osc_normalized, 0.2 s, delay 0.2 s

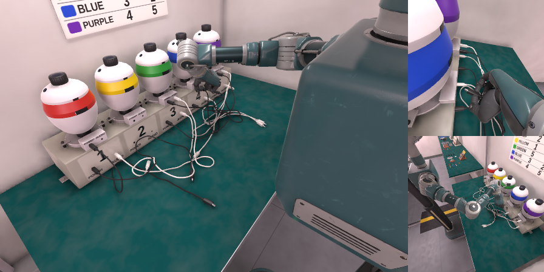R 596 -336 112, 34 -7 -94, -40 -91 -8, 1, tips 20 35 106, 20 56 108, 6 46 62, -10 44 56, -22 42 50. Base. Camera 63 287 538, 51 -59 -62, -77 -64 -3

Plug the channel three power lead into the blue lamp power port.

[-0.006, -0.003, 0.003, 0.012, 0.008, 0.270, 1.00, -0.003, 0.012, -0.001, 0.000, 0.000, 0.000, 0.000, 0.000, 0.000, 0.000, 0.000, 0.000, 0.000, 0.000, 0.000, 0.000, 0.000, 0.000]
